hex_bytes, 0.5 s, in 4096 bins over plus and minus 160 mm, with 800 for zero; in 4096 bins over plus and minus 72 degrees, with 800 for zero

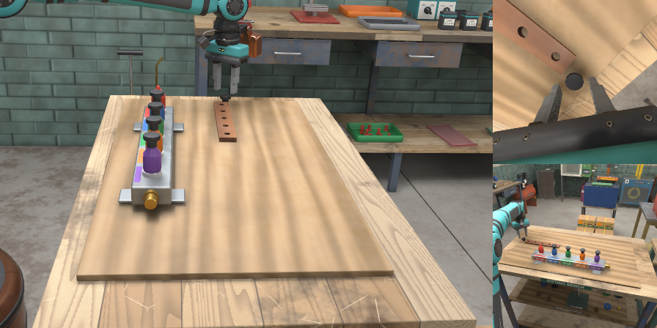R -34 467 1604, 0 100 0, -84 0 54, 43. Camera 525, 2 40 92, 100 -5 0

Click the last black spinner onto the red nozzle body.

8047FB8FA8008008009BC
